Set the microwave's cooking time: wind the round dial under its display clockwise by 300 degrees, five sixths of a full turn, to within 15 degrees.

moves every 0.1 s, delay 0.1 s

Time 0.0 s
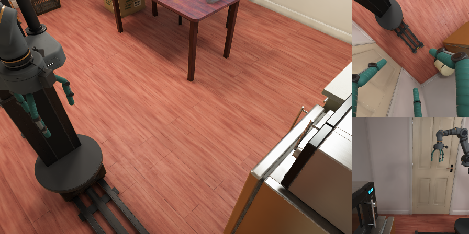C550 R410646376501600500572500569128e371573420

hold
R500501500500499501500
R499504499500497503500
R497509498499492506500
R496514496498486510500
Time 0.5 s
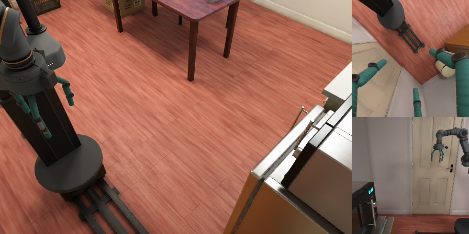C550 R410647376499600500571501571128e372573419

R494518494498481514500e525507498
R494521492499475519500e533510499
R495522491499470523500e538514499
R496522488499465527500e542517501
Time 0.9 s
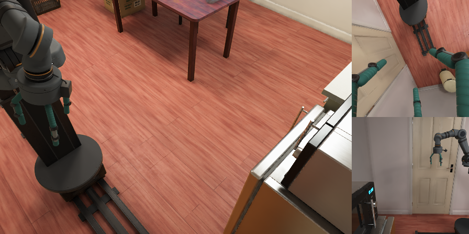C550 R407655373479598494546515588128e382576418

R499519485500461530500e546521505
R505515483502456534500e550525509
R515512482504454537500e552529514
R526509482505452540500e553533520
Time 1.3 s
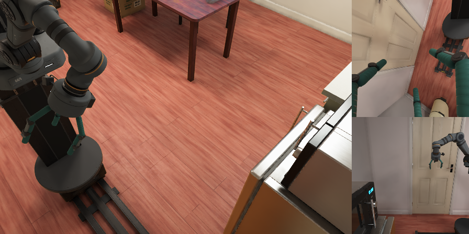C550 R408664366444577468471517594128e401585420

R537507485505451543500e551536526
R550506490505451546500e549539532
R563508498504452548500e545541537
R573511507502454548500e539542541
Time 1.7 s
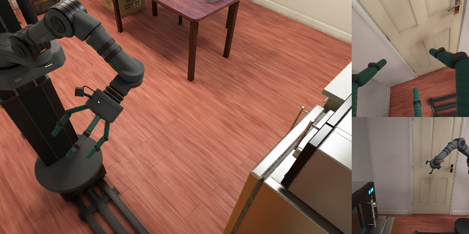C550 R422667360440546434421477557128e423601430

R579516518500456547500e533543544
R581521530499458546500e527542545
R578525540496461545500e520539544
R572528546494465541500e514538542
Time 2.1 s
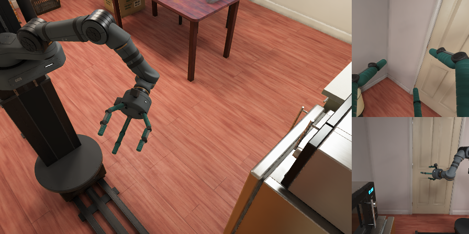C550 R460675370480511403446416502128e438619449

R563531550493469536500e510534537
R554532552493472531500e506531534
R543530548493476526500e502524529
R532524542494481520500e501519523
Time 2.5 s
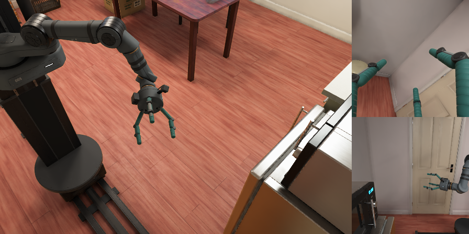C550 R486688392522500402497400499128e443635465

R522519532496486514500e500513517
R513513519497491508500
R506506509499496504500
hold
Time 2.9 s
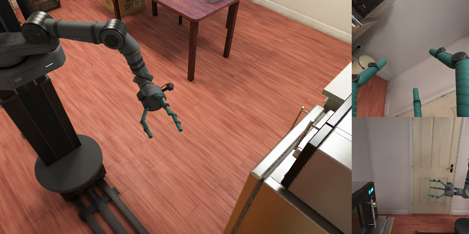C550 R494695404539499408515401507128e443642473

hold
hold
B502500501
B509500505
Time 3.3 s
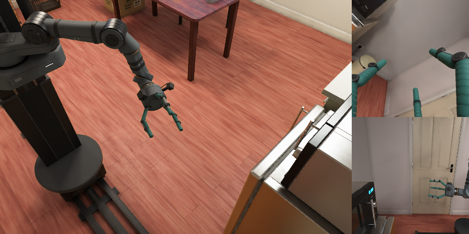C550 R495695404539500408515401507128e443642474

B518500510
B527500514
B536499518
B544498522
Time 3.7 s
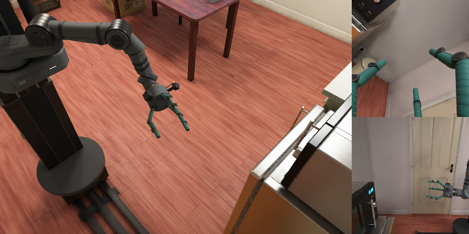C550 R501695404542500409515401507128e448642472

B550498526
B555497529
B560495532
B563493533
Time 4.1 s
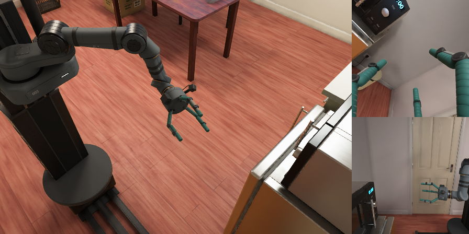C550 R525695402550500413514401508128e463642465

B566491535
B567489535
B567487535
B564486535
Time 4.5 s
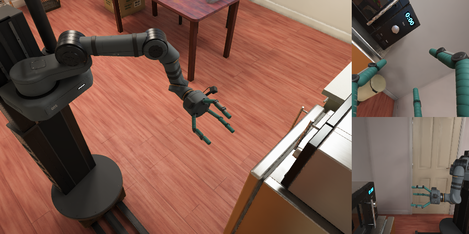C550 R550695400559500419514401510128e482642457

B562485534
B558484531
B552483528
B546484526
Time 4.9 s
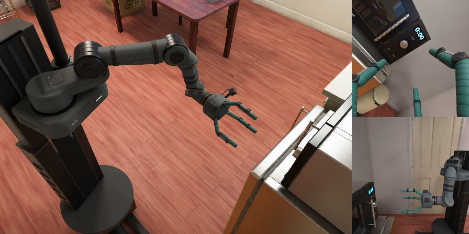C550 R572695398566500425513401511128e499642449

B539487522
B532488518
B524490514
B516493510
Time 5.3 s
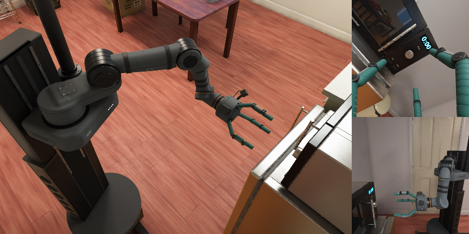C550 R585696398571500430512401512128e510642443

B508497505
hold
hold
R499500500
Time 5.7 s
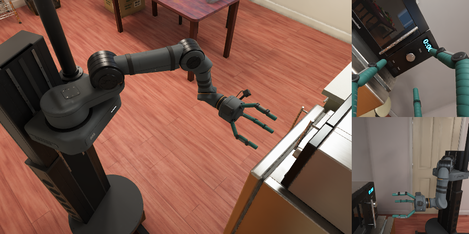C550 R587695398572500431512401512128e513642442

hold
hold
hold
hold
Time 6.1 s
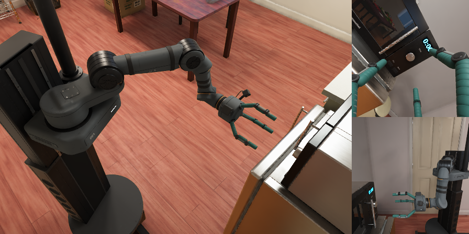C550 R587695398572500431511401512128e512642442

R501500499500500500460
R508500492500500500460
R515500485500500500460
R522500478500501500460
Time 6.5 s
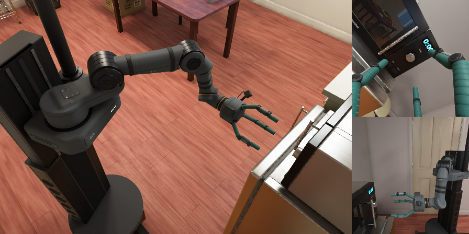C550 R589695397572500431511401512122e513642440

R526500475500501500460
R526500474500500500460
R525500476500500500460
R520500481500499500460
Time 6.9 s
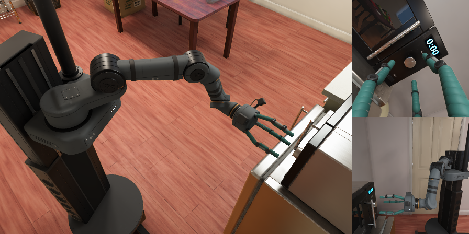C550 R600695385571499429511401512083e517646431

R515500487501499500468
R510500491
R506500494
R503500497
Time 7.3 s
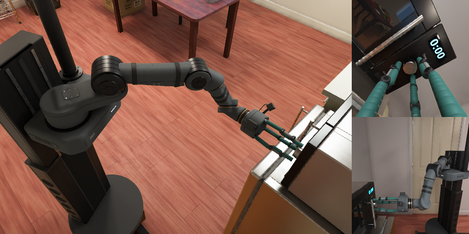C550 R606695379571500429511401512048e518649425

hold
hold
R500500500
R500500500500500500484
hold
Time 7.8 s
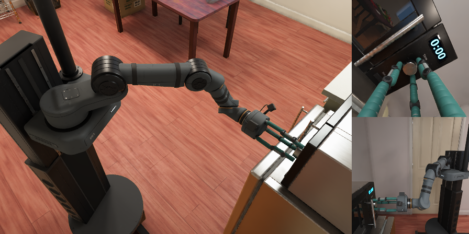C550 R607695378571500430511401512047e519649424

hold
R500500500501500499500
R500500500502500498500
R500500500508500492500
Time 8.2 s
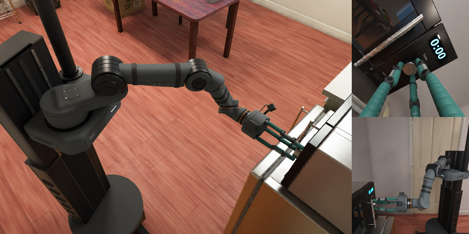C550 R607695378571500430511401511041e519649424

R500500500515500485500
R500500500524500477500
R500500500531500469500
R500500500535500465500
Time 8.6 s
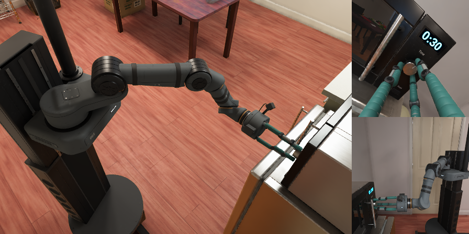C550 R607695378571500430483403482041e519649424

R500500500537500464500
R500500500538501463500
R500500501539501462500
R500499501539501462500e499502503
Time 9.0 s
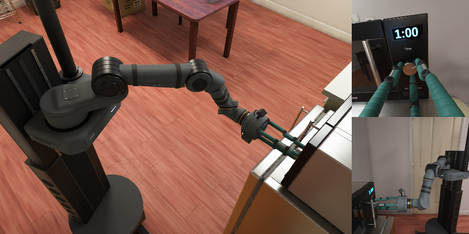C550 R607695378571499430439450439041e519649423

R500499500539500463500
R500499500538500463500
R500499500539501462500
R500499500539500463500
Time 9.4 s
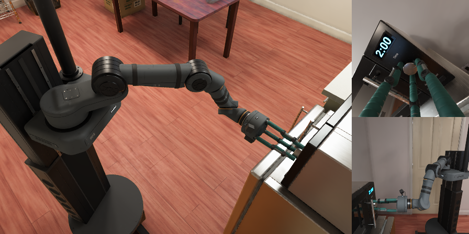C550 R607695378571499430433529432040e519650424

R500499500539500463500
R500499500539500462500
R500499500539500463500
R500499500539500463500e498497502
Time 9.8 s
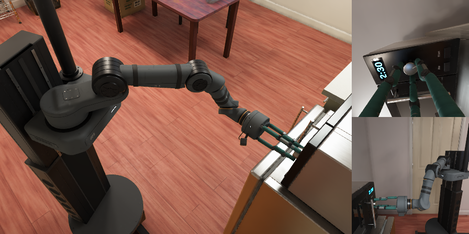C550 R607695378571499430464585462040e519650424

R500499500539500462500
R500499500538500463500
R500499500539500462500
R500499500539500462500
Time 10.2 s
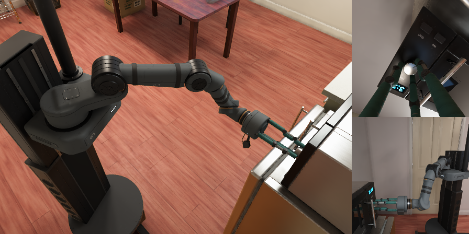C550 R607695379571499429526593525040e519650424

R500499500539500462500
R500499500538500463500
R500499500538500463500
R500499500537500464500
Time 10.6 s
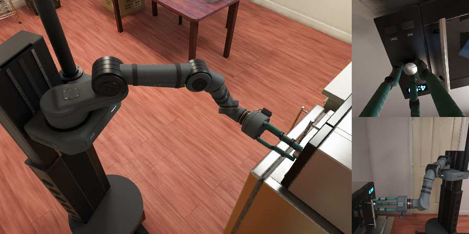C550 R607695378571499429566537566040e519650424

R500499500534500467500
R500499500527500474500
R500499500520499480500
R500499500512499489500
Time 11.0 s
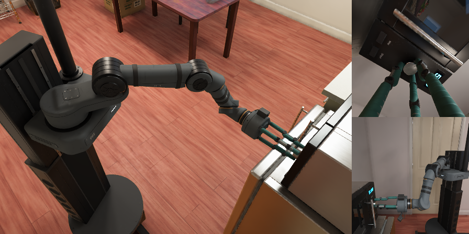C550 R607695378571499429568473568040e519650424

hold
hold
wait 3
R500498500
hold
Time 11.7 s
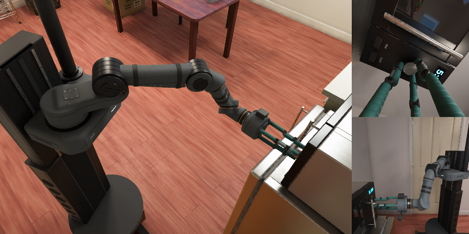C550 R607695378571500429566464566040e519649424

hold
R500498500500500500540
R499498501500500500540
R499498501500500501540
R497498503500500501540
R492499507500500500540
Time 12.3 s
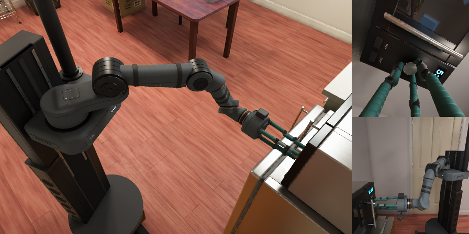C550 R607695379571500430566464566042e519649424

R487501512500500500540
R481501519499500500540
R476501524499500500537e491491523
R473500526e489491526
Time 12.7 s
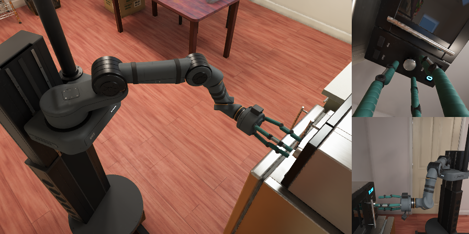C550 R602695384571500430565465567072e518646428

R474499525500501500500
R480501519
R487501512
R493501505
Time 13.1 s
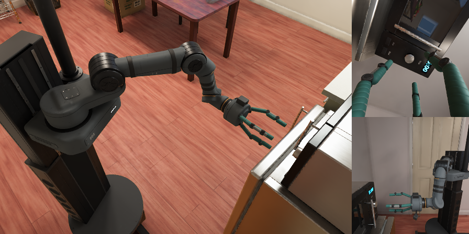C550 R591695395572500430565465567100e514642438

R498500502
hold
hold
hold
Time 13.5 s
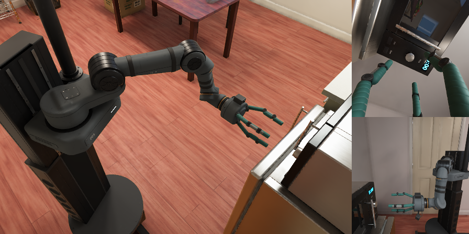C550 R589695396571500430566465567100e513642440

hold
hold
R500501500
hold
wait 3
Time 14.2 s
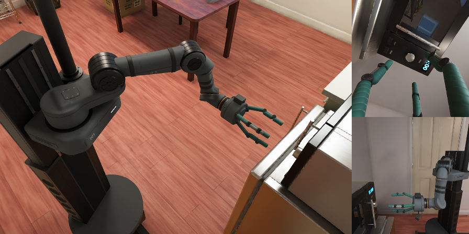C550 R589695396571500430566465567100e513642440

hold
hold
hold
hold
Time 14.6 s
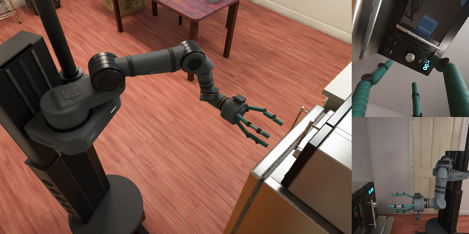C550 R589695396571500430566465567100e513642440

hold
hold
hold
hold
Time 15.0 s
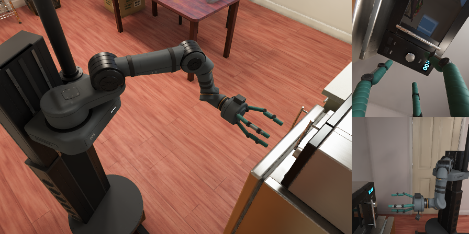C550 R589695396571500430566465567100e513642440

done
